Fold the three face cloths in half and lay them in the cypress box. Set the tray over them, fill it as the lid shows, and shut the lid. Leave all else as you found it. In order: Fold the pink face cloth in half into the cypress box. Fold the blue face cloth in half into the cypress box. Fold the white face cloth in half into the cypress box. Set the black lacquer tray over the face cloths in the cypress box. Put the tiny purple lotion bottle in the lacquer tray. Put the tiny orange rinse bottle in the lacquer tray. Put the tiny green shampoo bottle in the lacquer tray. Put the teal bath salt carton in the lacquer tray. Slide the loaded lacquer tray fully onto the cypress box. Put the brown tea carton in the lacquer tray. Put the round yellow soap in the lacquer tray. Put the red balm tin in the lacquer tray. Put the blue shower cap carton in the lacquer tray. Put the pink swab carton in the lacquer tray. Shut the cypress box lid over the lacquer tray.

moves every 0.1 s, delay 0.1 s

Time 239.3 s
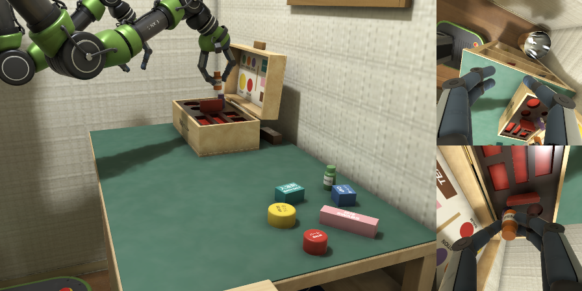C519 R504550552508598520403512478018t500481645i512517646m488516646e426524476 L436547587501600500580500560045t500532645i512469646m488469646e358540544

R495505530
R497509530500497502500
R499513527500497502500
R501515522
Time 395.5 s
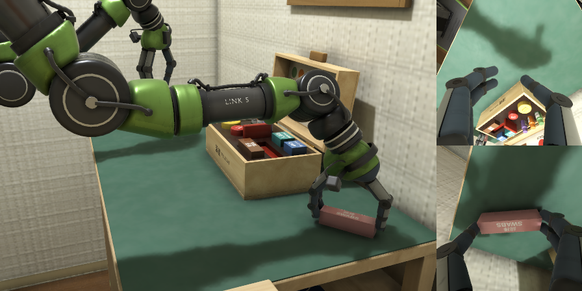C519 R563588413512598515416502554094t500444646i512556647m488556647e460525387 L465547518500600500558500581037t500527645i512474646m488474646e387539480

R499489500
R498487500
R498485500
R497484500
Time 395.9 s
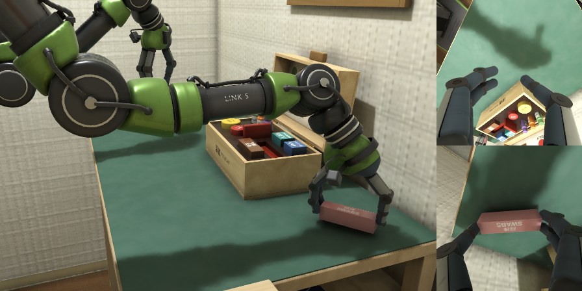C519 R563585413512598515416502554094t500444646i512556647m488556647e459526387 L465547518500600500558500581037t500527645i512474646m488474646e387539480

R498483500500501500500
R497482500500502500500
R496481501500503500500
R495479502500504500500
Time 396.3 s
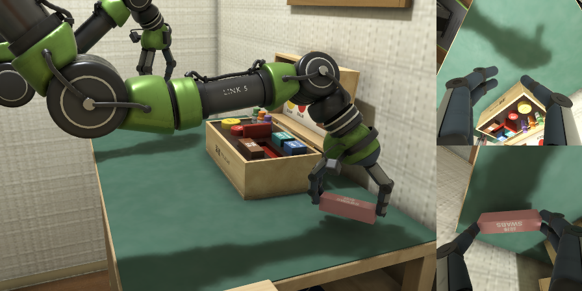C519 R563580413512598515416502555094t500444646i512556647m488556647e459526387 L465547518500600500558500581037t500527645i512474646m488474646e387539480

R493478504500505500500
R491477506500506500500
R489478508500506500500
R487478510500506500500
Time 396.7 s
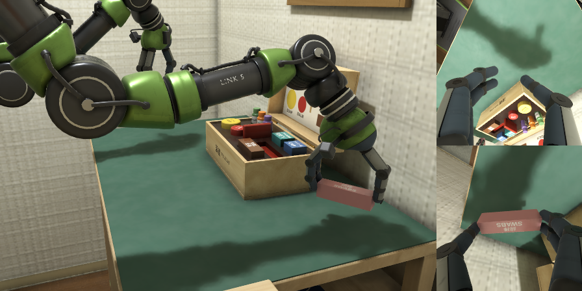C519 R561574414513598515419502559094t500444646i512556647m488556647e458526388 L465547518500600500558500581037t500527645i512474646m488474646e387539480

R486478511500506500500
R486479512500507500500
R486482513500507500500
R486484514500507500500
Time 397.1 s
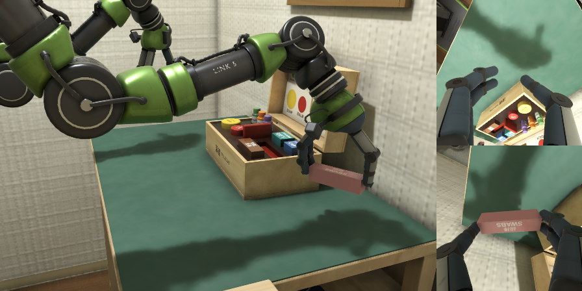C519 R557567418514598514423502564094t500444646i512556647m488556647e456527389 L465547518500600500558500581037t500527645i512474646m488474646e387539480

R486487515500508500500
R485488516500509500500
R485489518500510500500
R484490520500510501500
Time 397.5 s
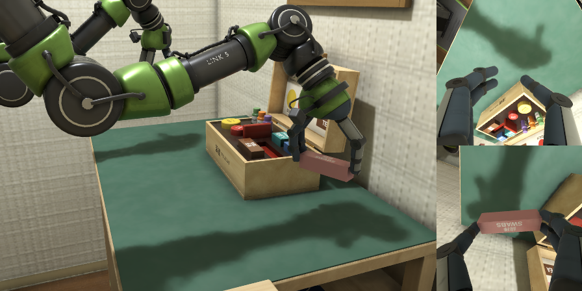C519 R553563422515598512429502571094t500444646i512556647m488556647e455527392 L465547518500600500558500581037t500527645i512474646m488474646e387539480

R483491522500510501500
R482491523500510501500
R482492524500510500500
R483493525500510500500
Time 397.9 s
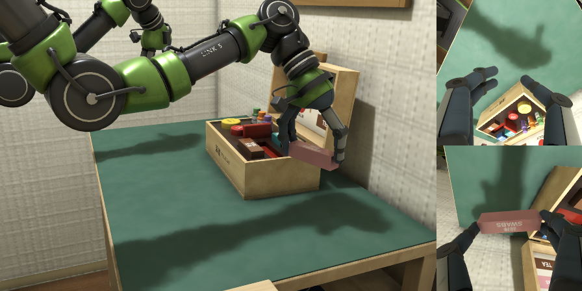C519 R548561429516598511437502578094t500444646i512556647m488556647e454526395 L465547518500600500558500581037t500527645i512474646m488474646e387539480

R484494526500511500500
R484495526500511500500
R485496526500510500500
R486497525500510500500
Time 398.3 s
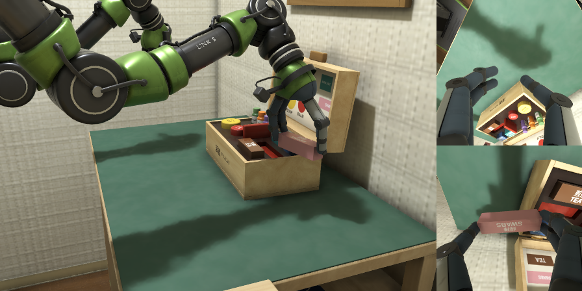C519 R543559437517598509447502585094t500444646i512556647m488556647e454525400 L465547518500600500558500581037t500527645i512474646m488474646e387539480

R487498525500509500500
R487499525500508500500
R487499525500507500500
R487500526500507501500
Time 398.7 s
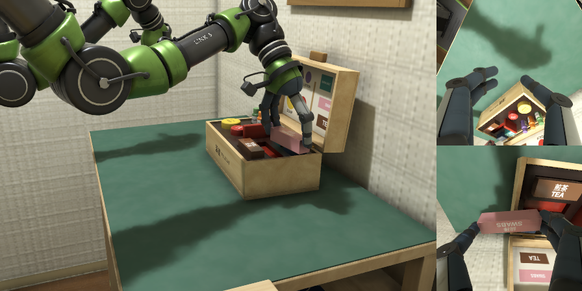C519 R539559445518598507455502589094t500444646i512556647m488556647e454523405 L465547518500600500558500581037t500527645i512474646m488474646e387539480

R489499525500506500500
R489500525500506500500
R490500523500506500500
R490499522500506500500
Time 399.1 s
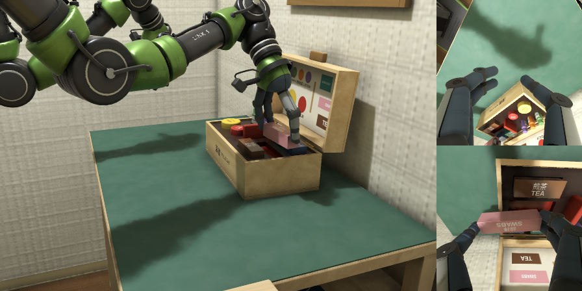C519 R536559453518598505461502592094t500444646i512556647m488556647e455521409 L465547518500600500558500581037t500527645i512474646m488474646e387539480

R491500519500506500500
R492500517501505500500
R493501516501505500500
R494503514501504501500
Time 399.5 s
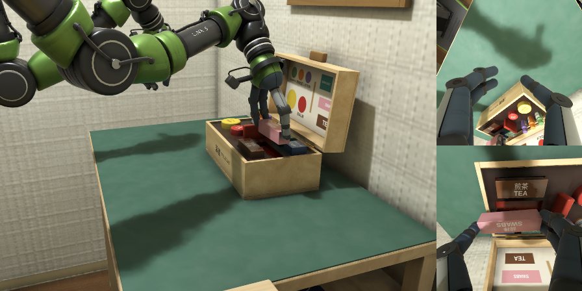C519 R534559459519598505467502594094t500444646i512556647m488556647e455518414 L465547518500600500558500581037t500527645i512474646m488474646e387539480

R495507512501503501500
R497510509501502501500
R498513505
R498513502
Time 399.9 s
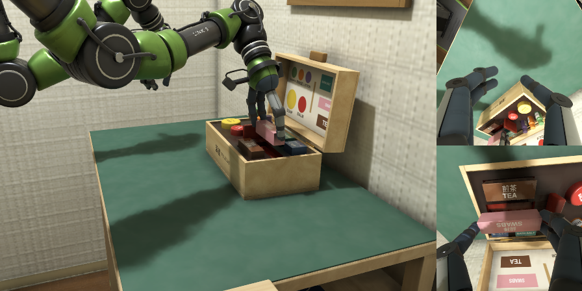C519 R532562463518598505470501595094t500444646i512556647m488556647e456516416 L465547518500600500558500581037t500527645i512474646m488474646e387539480

R499512500500501500500
R499510499
R499507499
hold
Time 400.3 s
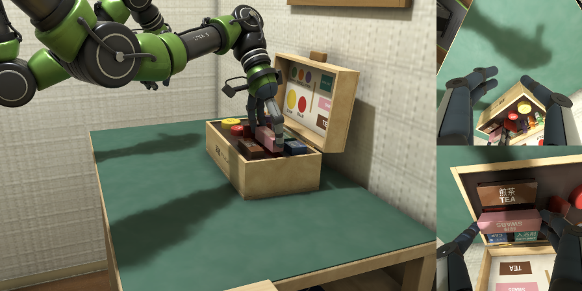C519 R532565464518598504471501596094t500444646i512556647m488556647e456516417 L465547518500600500558500581037t500527645i512474646m488474646e387539480

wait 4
R500499499
R500499498
hold
hold
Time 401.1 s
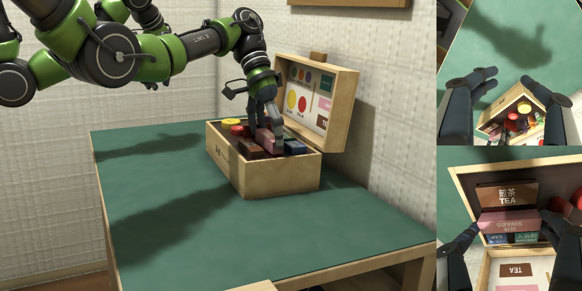C519 R532566464518598504471501596094t500444646i512556647m488556647e456516417 L465547518500600500558500581037t500527645i512474646m488474646e387539480

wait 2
R499500499
hold
R499501499
R499502499
R498502499
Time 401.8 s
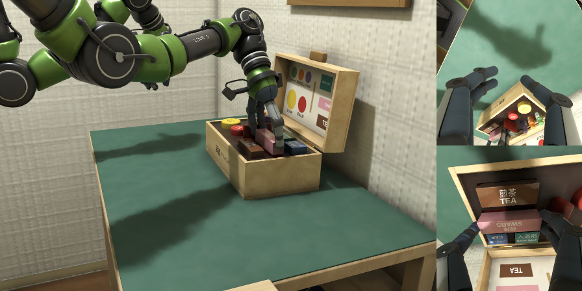C519 R532567463518598504471501596094t500444646i512556647m488556647e456516417 L465547518500600500558500581037t500527645i512474646m488474646e387539480

R498502499
hold
hold
hold
R500500498
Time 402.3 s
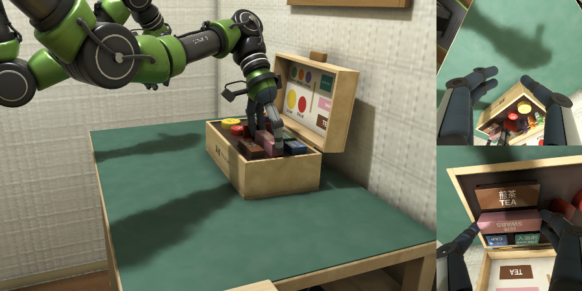C519 R532567463518598504471501596094t500444646i512556647m488556647e456516416 L465547518500600500558500581037t500527645i512474646m488474646e387539480

R500501498
hold
R499502499
R499502499
R499503499
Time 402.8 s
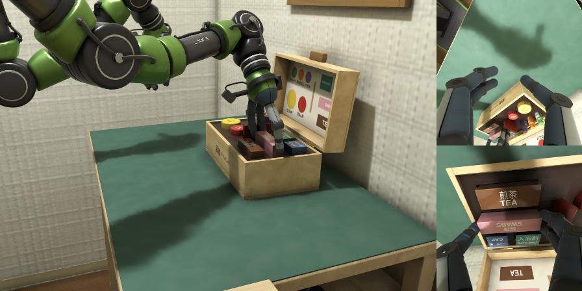C519 R532568463518598504471501596094t500444646i512556647m488556647e456516416 L465547518500600500558500581037t500527645i512474646m488474646e387539480

R499503499
hold
hold
hold
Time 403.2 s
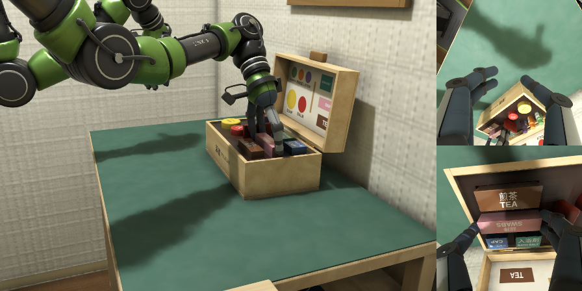C519 R532569463518598504471501596094t500444646i512556647m488556647e456516416 L465547518500600500558500581037t500527645i512474646m488474646e387539480

hold
Rt500505500i500497500m500496500
Rt500501500i500500501m500500501
Rt500498500i500502500m500502500
Rt500497500i500503500m500503500
Rt500497500m500502500
Ri500502500
Rt500498500i500500499
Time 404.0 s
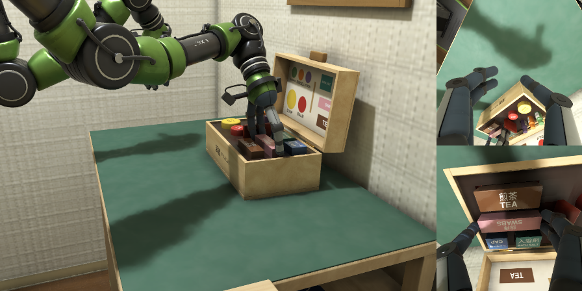C519 R532569463518598504471501596100t500441646i512559647m488559647e456516416 L465547518500600500558500581037t500527645i512474646m488474646e387539480

Rt500498500m500501500
Ri500500499
Ri500501500
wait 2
R499498499
R499495499
R499492499
R499488499
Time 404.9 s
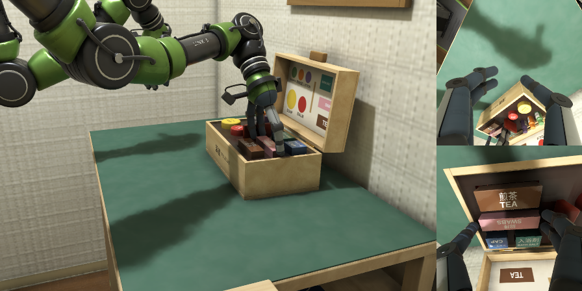C519 R532569463518598504471501596104t500439646i512560647m488560647e456516416 L465547518500600500558500581037t500527645i512474646m488474646e387539480

R499485499
R499483499500498500500
R499482498500497500500
R498483498500496500500
